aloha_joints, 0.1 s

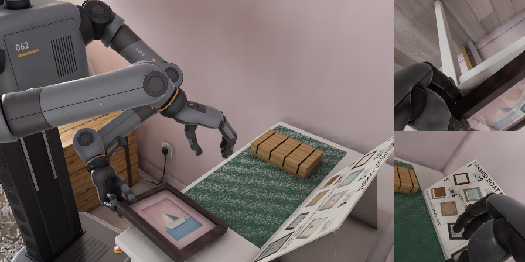R joints 74 51 -61 90 -112 52 -154, 626 9 235, 14 10 -98, 83 53 18, 40, tips 16 18 124, 26 75 125, 6 75 125, -15 76 121. L joints 49 28 -103 110 -19 -76 -64, 449 -78 41, 97 -24 6, -1 18 98, 14, tips 14 -31 123, 25 -62 124, 6 -62 124, -14 -43 56. Torso joints 652. Base. Camera 906 -543 666, -42 73 -53, 86 51 2
[0.847, 0.486, -1.791, 1.916, -0.335, -1.322, -1.125, 0.15, 0.014, -0.031, 0.123, 0.025, -0.062, 0.124, 0.006, -0.062, 0.124, -0.014, -0.043, 0.056, 1.284, 0.892, -1.061, 1.579, -1.953, 0.907, -2.688, 0.42, 0.016, 0.018, 0.124, 0.026, 0.075, 0.125, 0.006, 0.075, 0.125, -0.015, 0.076, 0.121, 0.652, 0.000, 0.000, 0.000]

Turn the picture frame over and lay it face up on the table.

[0.856, 0.423, -1.816, 1.851, -0.285, -1.384, -1.202, 0.00, 0.024, -0.067, 0.107, 0.023, -0.045, 0.117, 0.006, -0.043, 0.114, -0.013, -0.042, 0.056, 1.284, 0.891, -1.061, 1.579, -1.953, 0.906, -2.688, 0.41, 0.017, 0.018, 0.124, 0.026, 0.075, 0.125, 0.006, 0.075, 0.125, -0.016, 0.076, 0.121, 0.652, 0.000, 0.000, 0.000]
